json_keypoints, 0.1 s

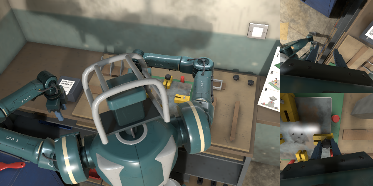R 506 -111 103, 1 -1 -100, 29 96 0, 29. L 366 265 221, 0 0 -100, 96 -27 0, 48. Base. Camera -535 24 1280, 65 -8 -76, -22 -97 -9
{"right": {"points": [505.6, -110.6, 223.5, 499.1, -134.5, 103.6, 513.3, -88.0, 103.4]}, "left": {"points": [366.2, 265.7, 341.2, 398.4, 256.1, 221.1, 333.1, 274.6, 221.3]}, "base": [0.0, 0.0, 0.000]}

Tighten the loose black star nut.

{"right": {"points": [505.1, -111.1, 223.6, 492.4, -125.6, 103.5, 519.9, -97.5, 103.6]}, "left": {"points": [365.8, 265.3, 341.5, 398.1, 255.7, 221.4, 332.7, 274.2, 221.6]}, "base": [0.0, 0.1, 0.000]}
